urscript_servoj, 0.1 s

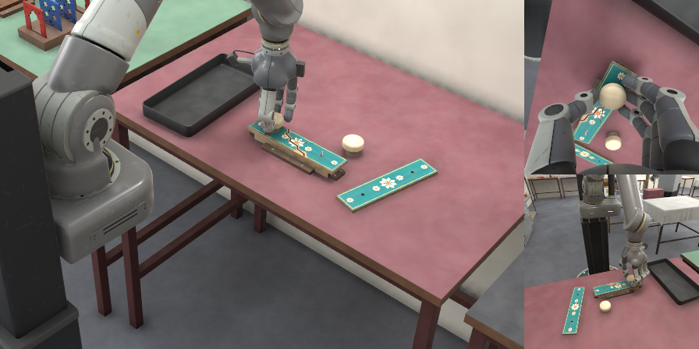R joints -11 47 -4 95 -7 44 -35, 638 86 867, 0 0 -100, 88 48 0, 43, tips 0 -32 176, 30 26 177, 0 34 179, -30 24 177. Torso joints 810. Base. Camera -556 -960 1988, 58 52 -63, 69 -73 3
servoj([-0.1983, 0.8240, -0.0680, 1.6557, -0.1230, 0.7701, -0.6113])
rq_move(184)
set_thumb([0.000, -0.032, 0.176])
set_index([0.030, 0.026, 0.177])
set_middle([0.000, 0.034, 0.179])
set_ring([-0.030, 0.024, 0.177])
set_torso([0.810])
set_base([0.000, 0.000, 0.0000])

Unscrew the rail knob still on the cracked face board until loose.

servoj([-0.1181, 0.8248, 0.0375, 1.6480, -0.2439, 0.7842, -1.0205])
rq_move(208)
set_thumb([0.000, -0.029, 0.175])
set_index([0.030, 0.027, 0.177])
set_middle([0.000, 0.025, 0.177])
set_ring([-0.030, 0.025, 0.177])
set_torso([0.808])
